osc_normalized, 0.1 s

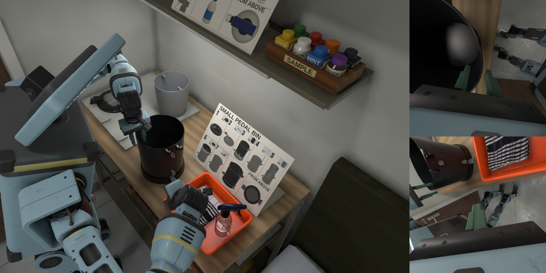R 326 -250 254, -5 63 -77, 13 -76 -64, 0. L 327 77 224, 4 -1 -100, -100 -7 -4, 34. Base. Camera 123 -787 1137, 36 60 -72, 88 -47 5

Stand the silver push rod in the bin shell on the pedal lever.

[0.000, 0.000, 0.000, 0.000, 0.000, 0.000, 1.00, 0.044, 0.077, 0.062, 0.022, 0.000, 0.008, 0.39, 0.000, 0.000, 0.000]
